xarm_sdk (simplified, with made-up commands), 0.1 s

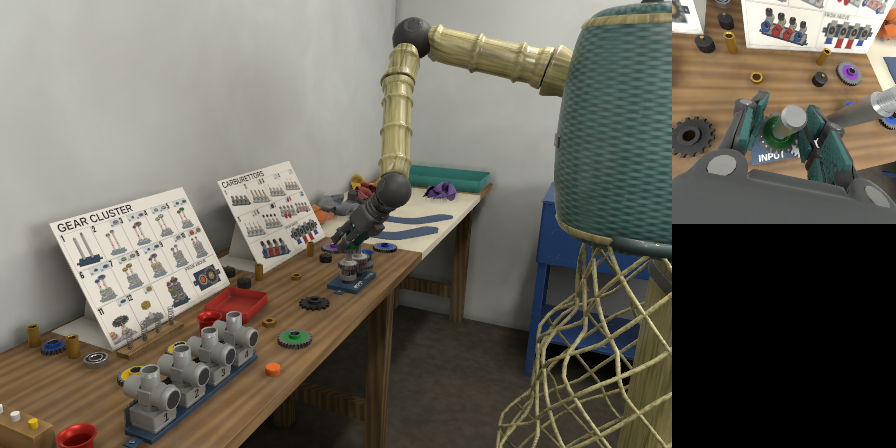R 700 -71 136, 58 -37 -73, -54 -84 0, 48. Base. Camera 392 1340 601, 23 -93 -28, -97 -24 2
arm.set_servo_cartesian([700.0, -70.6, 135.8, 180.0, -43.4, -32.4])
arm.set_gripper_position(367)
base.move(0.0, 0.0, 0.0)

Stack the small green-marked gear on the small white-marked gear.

arm.set_servo_cartesian([699.2, -69.8, 116.7, 180.1, -43.4, -32.4])
arm.set_gripper_position(292)
base.move(0.1, 0.0, 0.0)
